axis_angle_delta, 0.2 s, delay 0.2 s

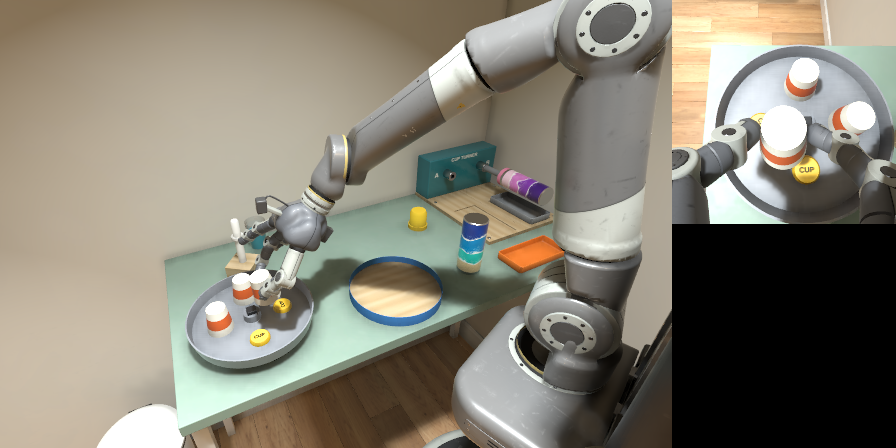R 520 256 154, 28 57 -77, 91 -41 2, 40, tips 0 -33 176, 30 116 164, 0 30 178, -30 116 164. Base. Camera 3 535 614, 63 -58 -52, -70 -71 -5

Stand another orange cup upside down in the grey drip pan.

position: -1.5 3.5 -3.0; rotation: 0.91 -0.34 -0.25 10.8; gripper: 3.6; thumb: 0.0 0.1 -0.1; index: 0.0 0.0 0.0; middle: 0.0 -0.2 -0.1; ring: 0.0 0.1 -0.1
base: 0.0 0.0 0.0
